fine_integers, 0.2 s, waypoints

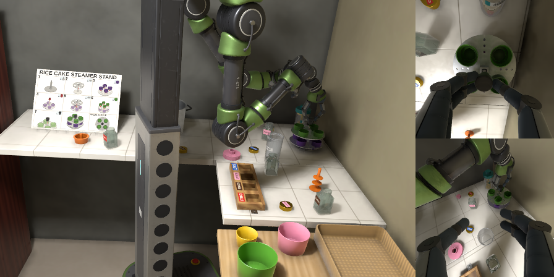R 431 -20 1246, 53 55 -64, 72 -70 0, 54, tips 0 -36 145, 12 35 147, -12 35 146. L 704 113 1053, -2 1 -100, 92 -38 -2, 22, tips 0 20 145, 12 -19 146, -12 -19 146. Base. Camera -481 -1343 1708, 36 84 -41, 93 -37 8
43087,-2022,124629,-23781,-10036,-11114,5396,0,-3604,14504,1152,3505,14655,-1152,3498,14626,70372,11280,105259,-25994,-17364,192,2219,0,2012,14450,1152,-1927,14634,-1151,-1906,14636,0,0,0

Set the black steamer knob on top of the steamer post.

43093,-2028,124631,-23787,-10042,-11114,5447,0,-3627,14507,1151,3482,14661,-1151,3470,14634,70275,11324,104670,-25991,-17363,193,736,0,780,14020,1151,-872,14278,-1152,-853,14279,1,-1,-1
